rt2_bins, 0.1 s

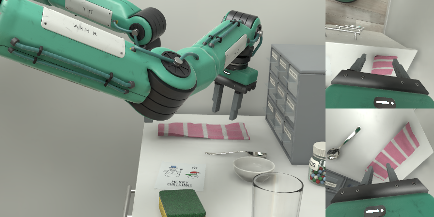R 769 -268 73, 6 20 -98, -12 97 19, 40. L 642 -138 73, 18 12 -98, 70 68 21, 80. Camera -222 -1051 440, 68 68 -28, 71 -70 2

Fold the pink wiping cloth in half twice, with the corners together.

0 126 131 129 123 130 142 163 128 130 129 126 131 128 70
